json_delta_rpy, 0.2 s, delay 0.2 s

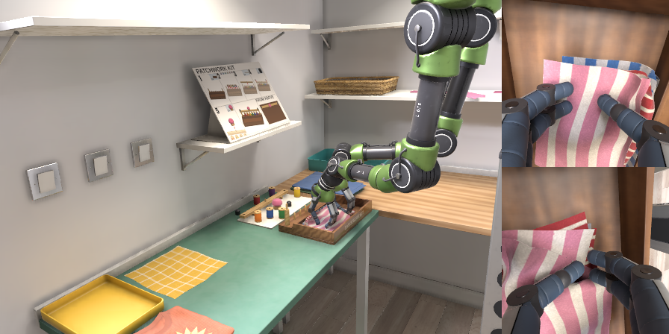R 468 -117 32, -34 0 -94, -94 6 34, 4, tips 0 -10 144, 12 11 146, -12 11 146. L 492 30 32, 0 0 -100, 100 0 0, 26, tips 0 22 146, 12 -21 146, -12 -21 147. Base. Camera -167 1293 670, 59 -76 -28, -80 -60 -6

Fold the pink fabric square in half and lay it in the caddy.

{"right": {"grip": 0.07, "thumb": {"thumb_x": 0.0, "thumb_y": -2.5, "thumb_z": 1.0}}, "left": {"thumb": {"thumb_x": 0.0, "thumb_y": -0.1, "thumb_z": -1.1}, "middle": {"middle_x": 0.0, "middle_y": 1.4, "middle_z": -0.1}}}
